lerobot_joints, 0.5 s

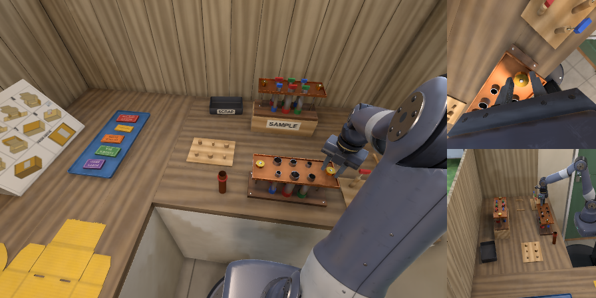R joints 18 29 90 0 61 -165, 466 -133 156, -1 0 -100, -55 -83 0, 36. Torso joints 518. Base. Camera 19 166 702, 66 11 -74, 17 -99 0
{"j1.pos": 18.1, "j2.pos": 28.5, "j3.pos": 90.3, "j4.pos": -0.2, "j5.pos": 61.5, "j6.pos": -164.5, "grip.pos": 33, "t1.pos": 517.9, "forward.pos": 0.0, "left.pos": 0.0, "turn_left.pos": 0.0}

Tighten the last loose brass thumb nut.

{"j1.pos": 18.1, "j2.pos": 28.3, "j3.pos": 90.5, "j4.pos": 0.0, "j5.pos": 61.1, "j6.pos": -155.6, "grip.pos": 18, "t1.pos": 517.9, "forward.pos": 0.0, "left.pos": 0.2, "turn_left.pos": 0.0}
